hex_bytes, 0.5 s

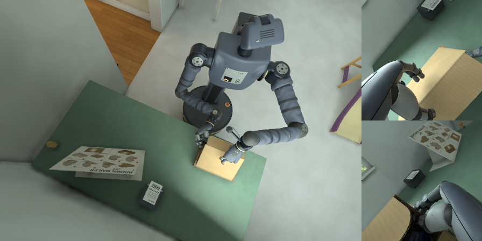R 194 1084 156, 7 23 -97, -100 0 -8, 3, tips 17 36 124, 25 54 127, 6 54 127, -10 43 56, -22 42 51. L 316 1001 103, 11 99 14, 60 -17 78, 67, tips 15 -6 124, 24 -88 125, 7 -87 125, -10 -41 66, -21 -39 60. Base. Camera 1981, 5 96 28, 100 -5 0

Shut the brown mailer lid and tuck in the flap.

8147FC7E97DC8188049087F36E88027F49607D77FF9197E68047ED8327FB7F382780284081C82880A7874E9800800800800800800800800800800800800800800800800800800
